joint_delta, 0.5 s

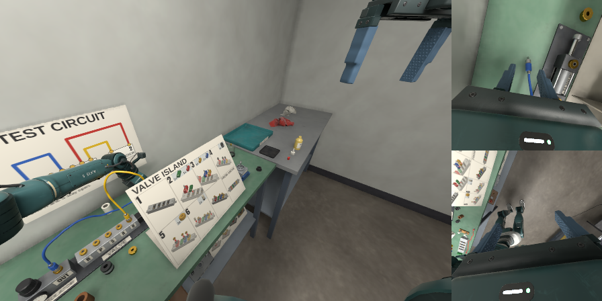R joints -11 139 39 85 -41 109 -154, 366 -311 1400, 0 0 -100, 0 -100 0, 110. L joints 76 33 -96 48 -77 53 -31, 648 278 909, 27 -25 -93, -64 -77 2, 45. Torso joints 487. Base. Camera 117 -11 1435, 83 -11 -55, -13 -99 0

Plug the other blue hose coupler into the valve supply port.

L432473557422563460413483 B500500500
